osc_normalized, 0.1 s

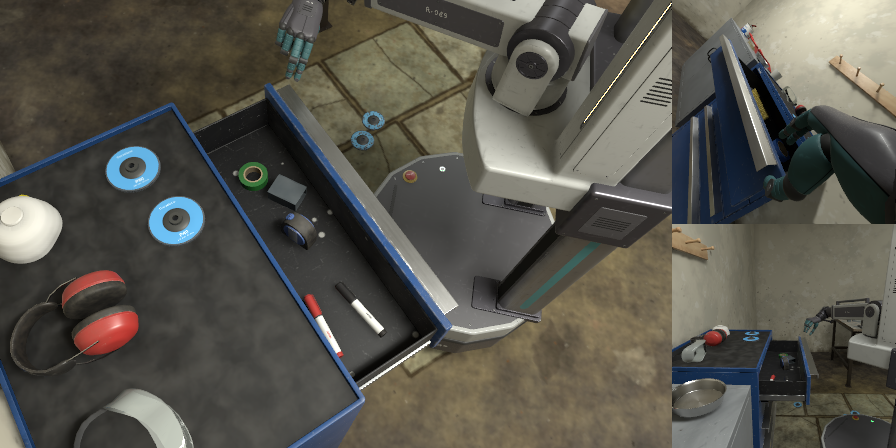R 511 24 154, 20 46 -86, -10 89 45, 58, tips 15 11 122, 24 84 123, 6 84 124, -9 32 78, -18 32 70. Camera 307 816 1060, 5 -45 -89, -98 -20 5

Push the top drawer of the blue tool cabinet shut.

[-0.049, -0.048, -0.074, 0.024, -0.031, 0.036, -0.26, 0.000, 0.000, 0.000, 0.000, 0.000, 0.000, 0.000, 0.000, 0.000, 0.000, 0.000, 0.000, 0.000, 0.000, 0.000]
